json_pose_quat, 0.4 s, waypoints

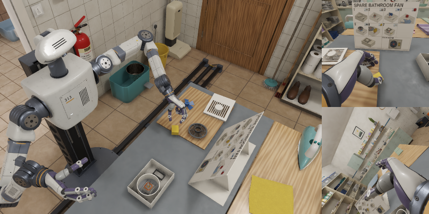R 519 -271 417, 53 84 13, 84 -54 2, 96, tips 15 -12 123, 21 106 124, 4 106 125, -13 107 122, -28 104 102. L 499 318 112, 24 -53 -81, -92 -38 -3, 44, tips 15 -17 124, 24 -76 125, 6 -76 125, -10 -40 66, -22 -39 59. Base. Camera 922 -442 1156, -39 56 -74, 81 58 2
{"right": {"position": [0.519, -0.271, 0.417], "rotation": [0.354, -0.576, -0.325, -0.662], "gripper": 0.096, "thumb": [0.015, -0.012, 0.123], "index": [0.021, 0.106, 0.124], "middle": [0.004, 0.106, 0.125], "ring": [-0.013, 0.107, 0.122], "little": [-0.028, 0.104, 0.102]}, "left": {"position": [0.499, 0.318, 0.112], "rotation": [0.159, 0.790, -0.532, 0.260], "gripper": 0.044, "thumb": [0.015, -0.017, 0.124], "index": [0.024, -0.076, 0.125], "middle": [0.006, -0.076, 0.125], "ring": [-0.010, -0.040, 0.066], "little": [-0.022, -0.039, 0.059]}, "base": [0.000, 0.000, 0.000]}

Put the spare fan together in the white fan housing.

{"right": {"position": [0.520, -0.271, 0.417]}, "left": {"position": [0.466, 0.465, 0.107], "rotation": [0.063, 0.812, -0.571, 0.102], "index": [0.024, -0.077, 0.125], "little": [-0.022, -0.040, 0.059]}}
